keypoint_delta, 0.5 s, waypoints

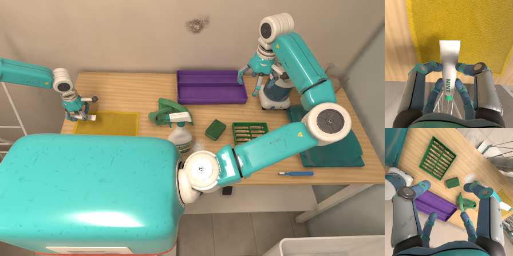R 256 600 598, 0 100 0, -99 0 13, 83, tips 0 -52 123, 44 0 123, 0 45 123, -45 0 123. L -428 892 640, 0 100 -1, 77 0 -64, 33, tips 0 25 122, 24 0 122, 0 -22 122, -22 0 122. Base. Camera 992, 6 83 56, 100 -7 0

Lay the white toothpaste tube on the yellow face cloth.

R553546476466500497531500503t500518500i486500500m500486500r514500500 L545524500489500510514499492t500492497i489500496m495515494r513500494 B500500500
